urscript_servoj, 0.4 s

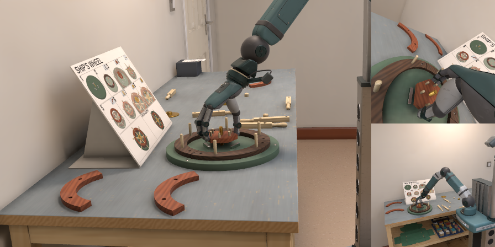R joints 60 40 98 5 0, 383 -538 52, 0 0 -100, 49 -87 0, 71, tips 15 4 125, 23 90 125, 6 90 125. Torso joints 597. Base. Camera 1647 -349 417, -94 -21 -25, -20 98 -7
servoj([1.0547, 0.6987, 1.7043, 0.0909, 0.0026])
rq_move(67)
set_thumb([0.015, 0.004, 0.125])
set_index([0.023, 0.090, 0.125])
set_middle([0.006, 0.090, 0.125])
set_torso([0.597])
set_base([0.000, 0.000, 0.0000])

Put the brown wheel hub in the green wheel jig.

servoj([1.0554, 0.7176, 1.7054, 0.0711, 0.0020])
rq_move(107)
set_thumb([0.016, 0.025, 0.123])
set_index([0.023, 0.080, 0.125])
set_middle([0.007, 0.079, 0.124])
set_base([0.000, 0.000, 0.0001])
